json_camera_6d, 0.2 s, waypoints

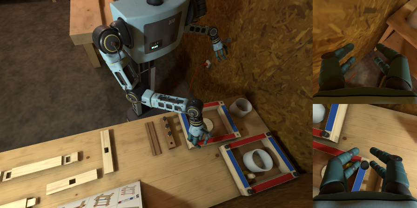R 226 200 744, 25 82 51, -86 43 -28, 22, tips 18 -20 131, 19 19 131, -19 20 131, -19 -20 131. L 525 -374 1115, 60 65 47, -45 76 -47, 48, tips 19 32 131, 19 -32 131, -19 -32 131, -19 32 131. Base. Camera 906, 4 -50 -86
{"right": {"position": [0.226, 0.200, 0.744], "rotation": [0.451, 0.370, -0.812, -0.857, 0.434, -0.278], "gripper": 0.022, "thumb": [0.018, -0.020, 0.131], "index": [0.019, 0.019, 0.131], "middle": [-0.019, 0.020, 0.131], "ring": [-0.019, -0.020, 0.131]}, "left": {"position": [0.525, -0.374, 1.115], "rotation": [0.661, -0.068, -0.747, -0.451, 0.761, -0.467], "gripper": 0.048, "thumb": [0.019, 0.032, 0.131], "index": [0.019, -0.032, 0.131], "middle": [-0.019, -0.032, 0.131], "ring": [-0.019, 0.032, 0.131]}, "base": [0.000, 0.000, 0.000]}

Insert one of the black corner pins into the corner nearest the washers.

{"right": {"position": [0.224, 0.189, 0.730], "rotation": [0.450, 0.364, -0.815, -0.857, 0.432, -0.280], "gripper": 0.024, "thumb": [0.018, -0.020, 0.131], "index": [0.019, 0.021, 0.131], "middle": [-0.019, 0.020, 0.131], "ring": [-0.019, -0.020, 0.131]}, "left": {"position": [0.525, -0.374, 1.115], "rotation": [0.660, -0.068, -0.749, -0.451, 0.761, -0.466], "gripper": 0.048, "thumb": [0.019, 0.032, 0.131], "index": [0.019, -0.031, 0.131], "middle": [-0.019, -0.031, 0.131], "ring": [-0.019, 0.032, 0.131]}, "base": [0.000, 0.000, 0.000]}
